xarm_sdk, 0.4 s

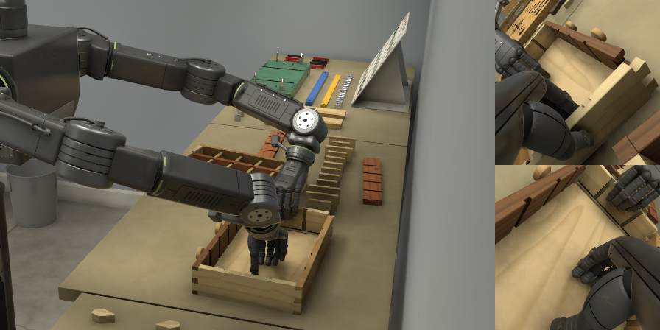R 596 -92 24, 0 -6 -100, 5 100 -6, 49, tips 13 8 105, 18 69 105, 4 71 105, -10 71 102, -23 73 92. L 595 121 38, 0 -5 -100, 23 97 -5, 6, tips 13 -30 104, 17 -48 105, 4 -48 105, -10 -47 102, -22 -47 91. Base. Camera 830 -1276 720, -20 90 -38, 97 24 4
right.set_servo_cartesian([596.5, -92.1, 23.9, -176.3, 0.3, 176.9])
right.set_gripper_position(516)
right.move_thumb(12.5, 8.4, 104.6)
right.move_index(17.5, 69.1, 105.4)
right.move_middle(3.5, 70.7, 105.1)
right.move_ring(-10.4, 71.3, 102.1)
right.move_little(-22.9, 73.0, 91.9)
left.set_servo_cartesian([594.6, 121.4, 38.0, -177.0, 0.4, 166.7])
left.set_gripper_position(58)
left.move_thumb(12.6, -29.8, 104.3)
left.move_index(17.2, -48.4, 105.4)
left.move_middle(4.0, -47.5, 105.1)
left.move_ring(-10.0, -46.5, 101.6)
left.move_little(-22.2, -46.7, 90.6)
base.move(0.0, 0.0, 0.0)

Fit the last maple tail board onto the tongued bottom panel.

right.set_servo_cartesian([595.9, -93.2, 18.0, -175.4, 0.1, 176.9])
right.set_gripper_position(550)
right.move_thumb(12.7, 8.1, 104.6)
right.move_index(18.6, 74.3, 105.5)
right.move_middle(2.7, 71.4, 105.9)
right.move_ring(-10.4, 71.6, 102.1)
right.move_little(-23.0, 73.5, 92.0)
left.set_servo_cartesian([594.5, 124.6, 39.7, -179.4, 0.1, 170.0])
left.set_gripper_position(0)
left.move_thumb(12.6, -68.8, 80.9)
left.move_index(15.9, -23.1, 91.2)
left.move_middle(3.5, -36.3, 99.7)
left.move_ring(-9.8, -43.0, 99.7)
left.move_little(-22.3, -46.6, 90.6)
base.move(0.2, 0.1, 0.0)
